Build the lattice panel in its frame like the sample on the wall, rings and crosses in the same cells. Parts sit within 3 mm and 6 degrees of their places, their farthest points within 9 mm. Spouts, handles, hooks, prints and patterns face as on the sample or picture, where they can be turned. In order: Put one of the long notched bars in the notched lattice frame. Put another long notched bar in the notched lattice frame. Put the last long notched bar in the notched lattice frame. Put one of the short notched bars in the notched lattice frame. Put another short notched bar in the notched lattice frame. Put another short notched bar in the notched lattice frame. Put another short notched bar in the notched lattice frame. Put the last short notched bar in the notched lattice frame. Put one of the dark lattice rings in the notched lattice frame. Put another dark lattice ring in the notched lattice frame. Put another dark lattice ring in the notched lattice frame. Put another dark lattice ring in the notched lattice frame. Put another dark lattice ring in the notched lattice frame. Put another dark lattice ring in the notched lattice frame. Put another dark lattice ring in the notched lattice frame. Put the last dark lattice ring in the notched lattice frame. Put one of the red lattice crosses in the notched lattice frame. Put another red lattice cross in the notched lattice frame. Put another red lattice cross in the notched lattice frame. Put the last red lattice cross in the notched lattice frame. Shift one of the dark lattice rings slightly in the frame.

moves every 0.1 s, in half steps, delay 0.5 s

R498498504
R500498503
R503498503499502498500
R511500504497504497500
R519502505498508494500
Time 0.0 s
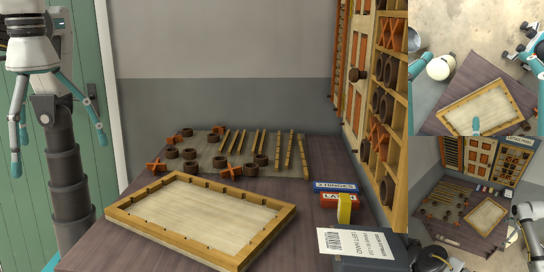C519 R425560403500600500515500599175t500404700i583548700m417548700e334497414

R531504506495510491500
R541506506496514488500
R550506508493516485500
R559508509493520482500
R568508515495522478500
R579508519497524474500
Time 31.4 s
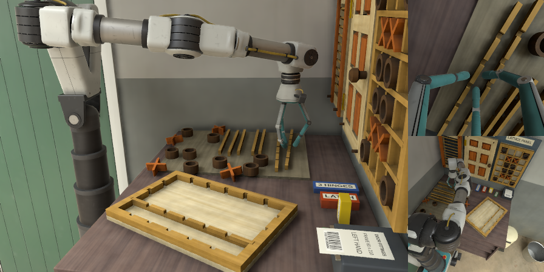C519 R565610529500600500404500528028t500479699i517510699m482510700e485518492

Rt500505500i496498500m504497500
Rt500505500i496498500m504497500
Rt500505500i496498500m504497500
Rt500505500i496498500m505498500
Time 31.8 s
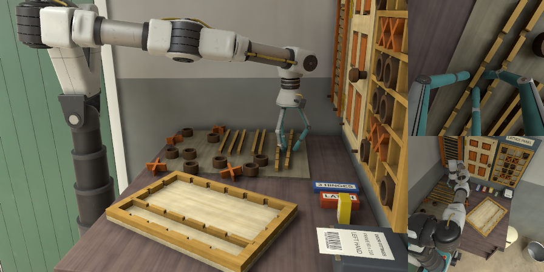C519 R565613529500600500404500528028t500479699i517510699m482510700e485520493

Rt500501499i498499499m502499499
Rt500505498i493496497m507496497
Rt500509496i489493495m511493495
R496496501t500511496i488493495m512492495
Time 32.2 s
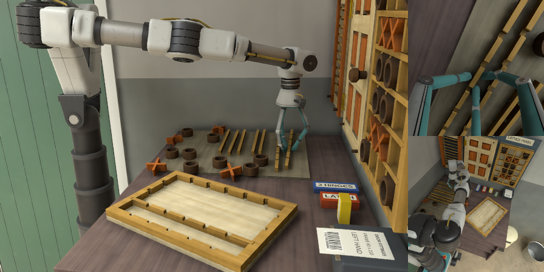C519 R565613529500600500404500528022t500483699i515508699m485509700e485520493

R496482501t500510497i491493496
R497464503i493493497
R498438501t500510497
R497422503
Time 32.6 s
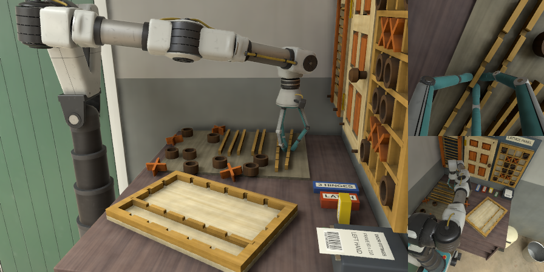C519 R565613529500600500404500528013t500487699i511507699m489507699e485520493

R496420501
R496432501
R497456503
hold
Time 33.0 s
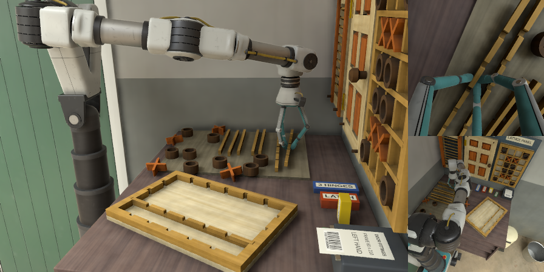C519 R565611529500600500404500528006t500488699i505506697m494506697e485519492

Ri495493498m506493497
hold
hold
R488482492500496500500
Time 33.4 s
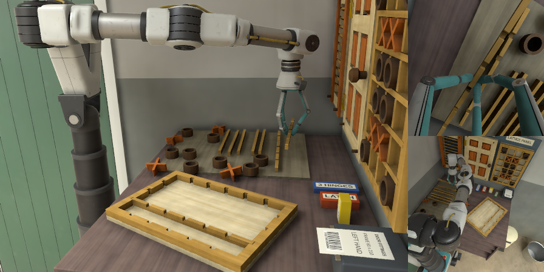C519 R565598529500600500404500528006t500488699i505506697m494505697e485511489

R480466478500492500500
R463460450500486500500i495492497m506492497
R445468429501482502500
R433480410503476500500
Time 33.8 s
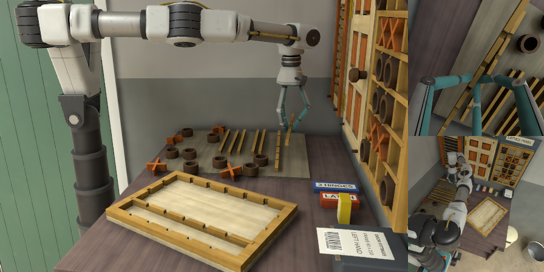C519 R565596529500600500404500528006t500488699i505505697m494505697e485510489

R426488401503470500500i493494497m507494497
R424494399503466500500
R424496399501464502500e443484384
R424498399503462503500
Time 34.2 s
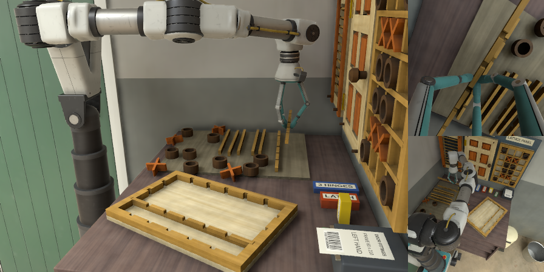C519 R562592525500600500403500524006t500488699i505505697m494505697e485506481

R426496398501460502500
R424498399503460500500
R426496398503458500500
R424498399503458500500
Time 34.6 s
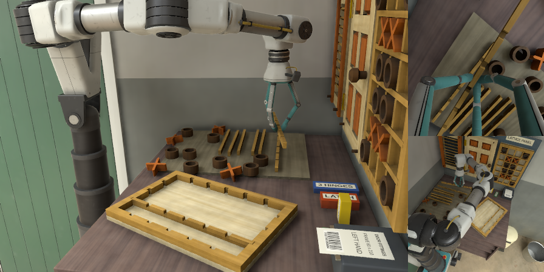C519 R550589508501600501400501507006t500488699i505506697m495505697e477502456

R424498399503456500500
R424498399503458500500
R425496396503458500500e407502429
R425496396503460500500
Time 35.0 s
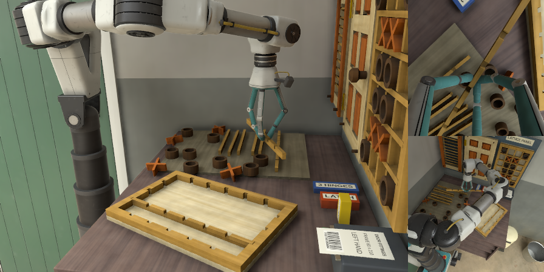C519 R537589489500600503402501482006t500488699i505506697m495506697e465499437

R426498398503460500500
R424500399502462499500
R426502401502464499500
R427512402502468499500
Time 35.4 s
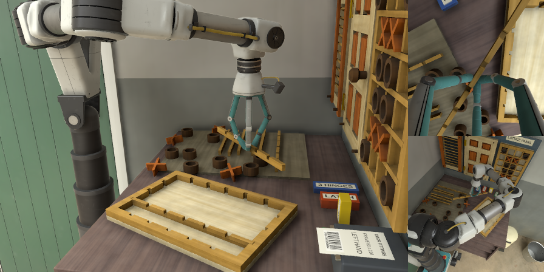C519 R524589471500600505410502457006t500488699i505506697m495506697e449500421

R431528407503470500500
R444552424503474500500
R459568446500480500500
R476566470500488500500e479512493
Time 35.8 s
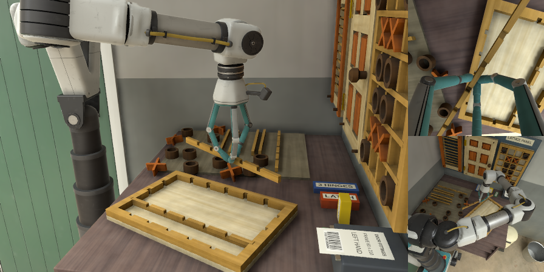C519 R510589452499600507423504436006t500488699i505506697m495506697e431501410

R488552489
R496528498
R498510501499500498500
hold
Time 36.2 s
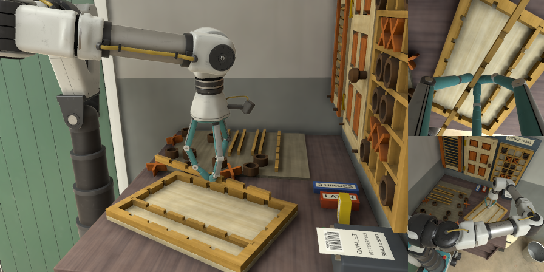C519 R498594435499600508436506423006t500488699i505506697m495506697e416505403

R498498504
hold
hold
R500500503499500498500
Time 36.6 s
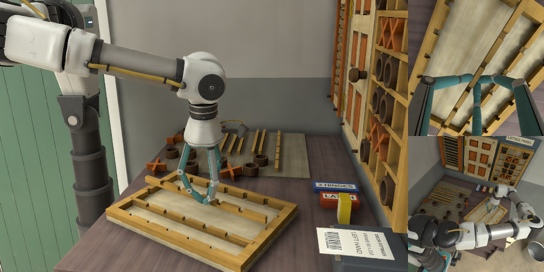C519 R495605431498600509441506420006t500488699i505506697m495506697e414506403

R500504503497500497500
R500508503
R498512504
R498512504
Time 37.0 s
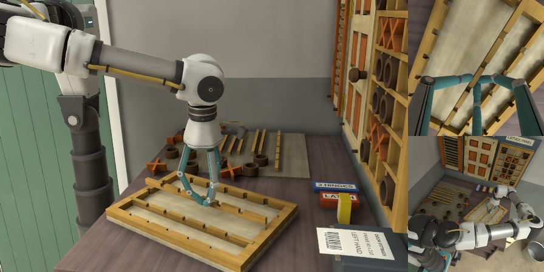C519 R495605431499600508441506420006t500488699i505506697m495506697e414507403

R497510503
R498508501i494492497m507493496
R498506501
hold
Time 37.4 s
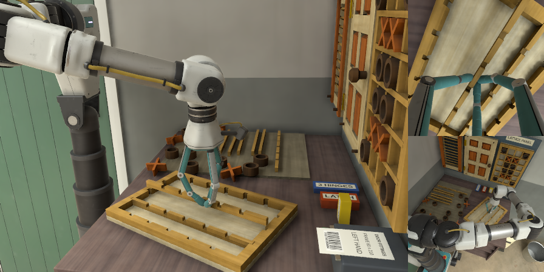C519 R496606431500600507441506420006t500488699i505506697m495506697e414507403

hold
hold
Rt500505499i497496499m503496499
Rt500501500i500500501m500500501
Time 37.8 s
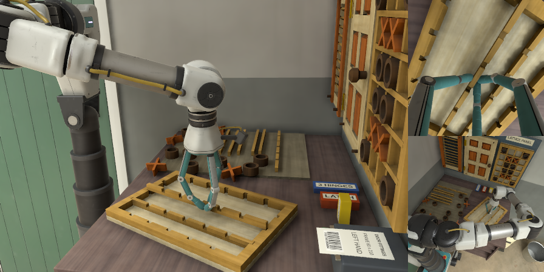C519 R496608431500600507441506420006t500488699i505506697m495506697e414507403

Rt500499500i501500500m499500500
Rt500499500i502501500m499501500
Rt500498499m498500499
hold
Rt500499500
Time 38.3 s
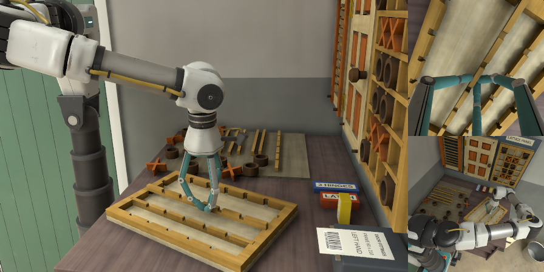C519 R496609431500600507441506420006t500487699i505505697m495505697e414508403

Rt500501500
R498490504t500499500i503501499m498501500
R498476504497500500500t500499500i503501500
R498468507493500498500t500502501i501498502m499499502
R497466515489500499500t500502501i501498502m499498502
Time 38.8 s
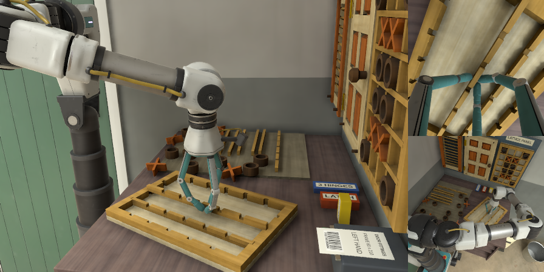C519 R496609431500600507441506420011t500484698i507507698m492507697e414508403

R495476517487500500500t500503501i499498501
R497484512t500504500i496497500m502498500
Rt500505500m503498500
Rt500505500i496498500m503498500
Rt500505500i496498500m503498500
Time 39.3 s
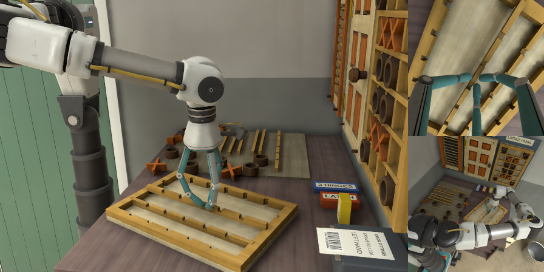C519 R496606431501600505441504420013t500485699i510507699m490507698e414507403

Rt500505500i496498500m503498500
R498500504t500505500i497498500m503498500
R497504503m504498500
R497508500t500503499i497497499m503499499
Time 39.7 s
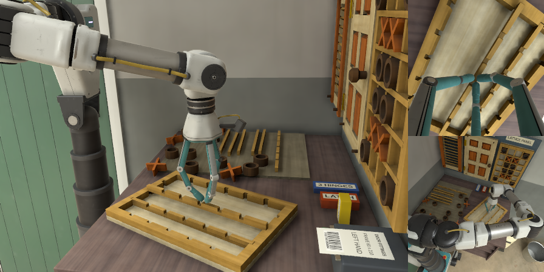C519 R495604432500600500441500419005t500491699i506504699m492504699e415506403

R497510500t500506498i492495497m506496498
R498510501m506496497
R498512504t500506498
R498514504
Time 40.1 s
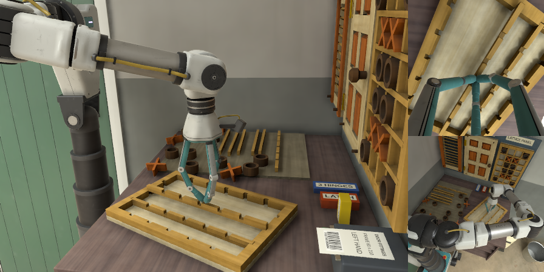C519 R495604433500600500441500419000t500494700i505504700m494503700e415506403

R498514504
R497514503i493495497
R498512501
R497514503
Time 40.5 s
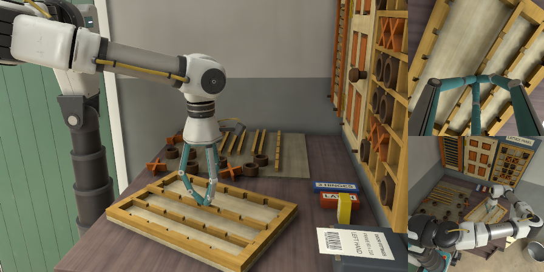C519 R495606432500600500441500419000t500495700i504503700m494503700e415506403

R498516504
R498518504
R498522501t500509496i490493496m510495496
R498526501t500516493i480487491m519489492
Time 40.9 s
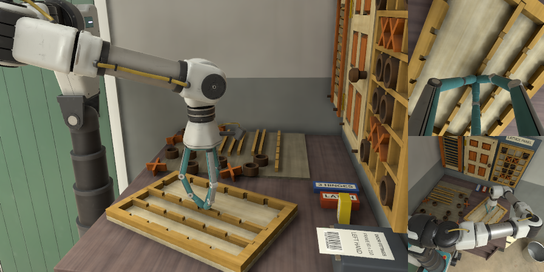C519 R495608432500600500441500420000t500495700i504503700m494503700e415507403

R497530503t500522490i473483486m527485487
R497534503i474483487m526485488
R496538501
R496542501t500520491
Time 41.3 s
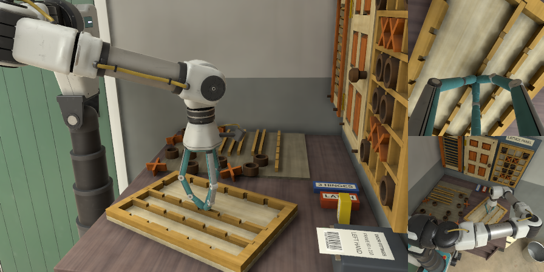C519 R495609432501600500441500420000t500495700i504504699m494503699e416507404

R502500499500500500500
R502500499
hold
hold
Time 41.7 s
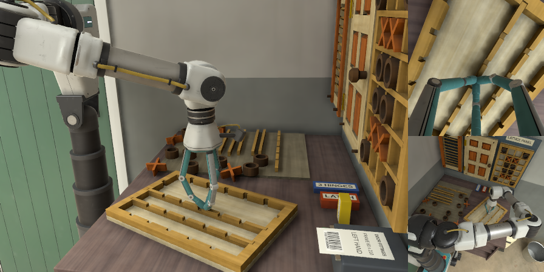C519 R496609433501600500441501420000t500497699i502504697m495503697e416507404

hold
hold
R498486501
R499466506t500516493i480486490m521489490
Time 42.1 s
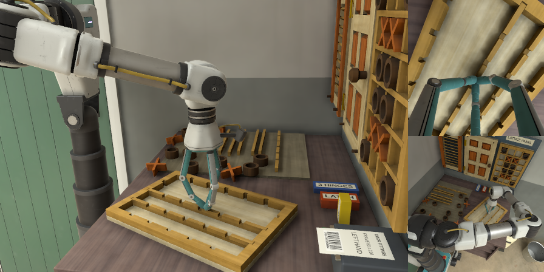C519 R496609432501600500441501420000t500497699i501504698m494502698e416508404

R510440522500506500500t500508496i489491494m513493494
R522424544500512500500t500492499i504500499m498502499
R542434574500520500500t500483501i515507501m488508501
R558454597500526500500t500484501i516509501m487509501e581482527
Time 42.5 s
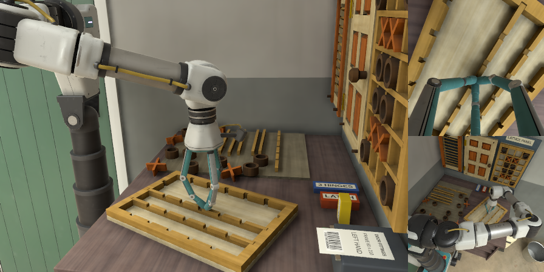C519 R496609432501600500441501420000t500497699i502504698m494502698e416508404

R566476614500532500500e599484544
R570488616500536500500i504502500
R568496617500540500500
R568498617500542500500t500501500m501500500
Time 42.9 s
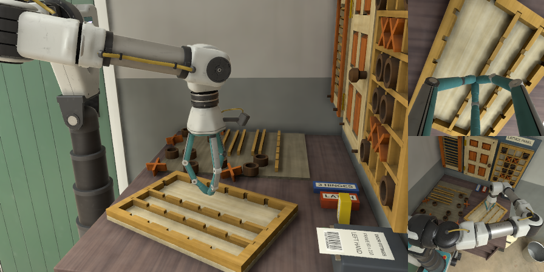C519 R499599436501600500437501422001t500492698i504504698m493502698e417506404

R568498617500544500500m501500500
R568498617500546500500i500499500
R568498617500548500500i499499500e589500580
R568498617502548499500i499499500
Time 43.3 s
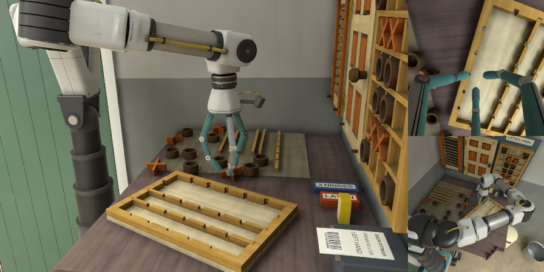C519 R511595455501600500423501436031t500478699i518512699m481511699e433502411

R570496616502546499500
R570496616500546500500
R568498617500544500500
R569498619499542498500
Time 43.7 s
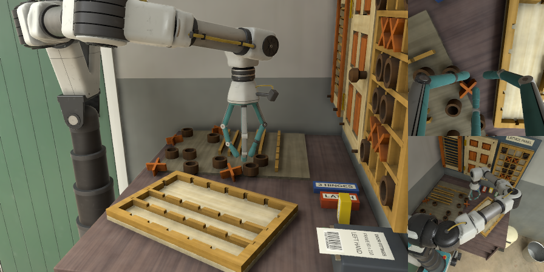C519 R524595476500600499408500460030t500479699i518511699m482511699e452503423

R568500617500538497500
R567504616500536497500
R560520603500530497500
R550538588499524498500
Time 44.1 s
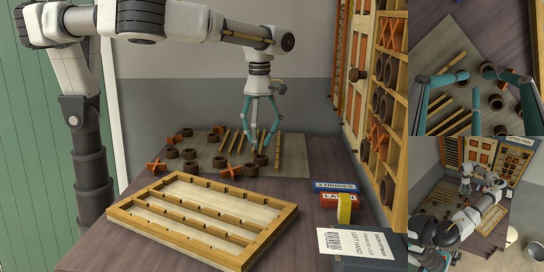C519 R537595496499600500401499488029t500479699i518511699m482511699e467503440

R533546558499516498500
R515546529502510499500
R503530507502506499500
hold
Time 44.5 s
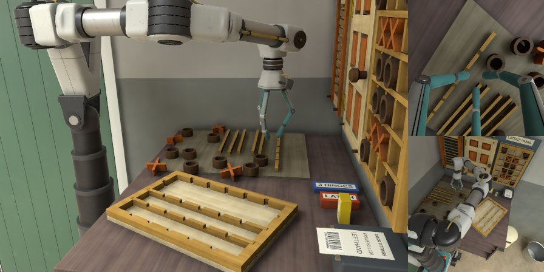C519 R549596517499600500401499512029t500479699i517511699m482511699e479506461

hold
hold
hold
R496508501499500498500
